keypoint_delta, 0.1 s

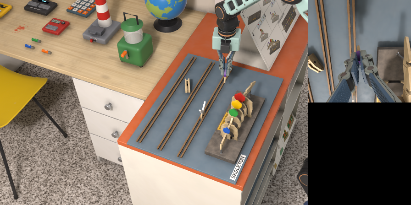R 168 1166 1238, 0 100 1, 97 0 -23, 5. Base. Camera 1277, -7 73 68, 100 9 0

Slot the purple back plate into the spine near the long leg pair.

R507488487504500493495500502 B500500500
